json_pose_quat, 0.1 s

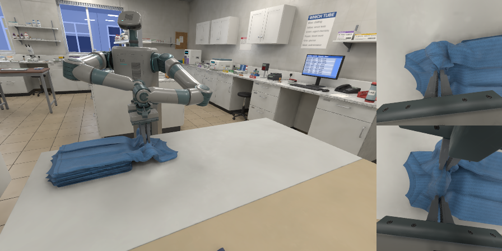R 468 215 107, 10 7 -99, 58 -82 0, 7. L 556 276 107, -14 -2 -99, 58 -81 -7, 8. Base. Camera 1359 625 555, -91 -15 -38, -18 98 4
{"right": {"position": [0.468, 0.215, 0.107], "rotation": [0.016, -0.951, -0.303, -0.058], "gripper": 0.007}, "left": {"position": [0.556, 0.276, 0.107], "rotation": [0.012, -0.949, -0.307, 0.070], "gripper": 0.008}, "base": [0.000, 0.000, 0.000]}

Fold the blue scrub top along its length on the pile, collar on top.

{"right": {"position": [0.469, 0.212, 0.112], "gripper": 0.005}, "left": {"position": [0.556, 0.274, 0.112], "gripper": 0.006}}
